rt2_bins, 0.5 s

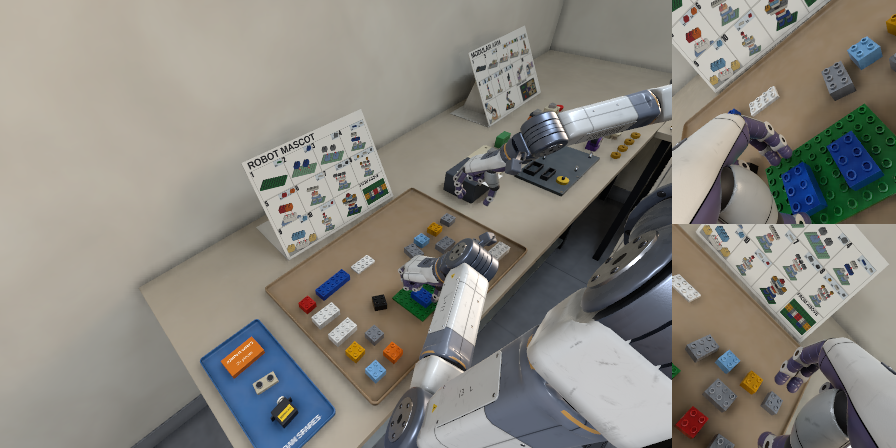R 452 -223 183, 0 0 -100, 98 17 0, 48, tips 15 15 124, 24 78 125, 6 78 125, -10 40 66, -22 39 60. L 417 7 51, 1 -1 -100, -100 -3 -1, 55, tips 14 -12 125, 23 -82 125, 7 -82 125, -10 -40 63, -21 -39 57. Base. Camera 114 481 784, 58 -45 -68, -66 -74 -8

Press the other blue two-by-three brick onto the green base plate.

0 128 128 128 128 128 128 127 128 128 128 128 128 128 128 128 128 128 128 128 128 128 128 129 128 130 128 128 128 115 129 125 128 128 130 128 128 130 128 128 128 129 128 128 129 128 128 128
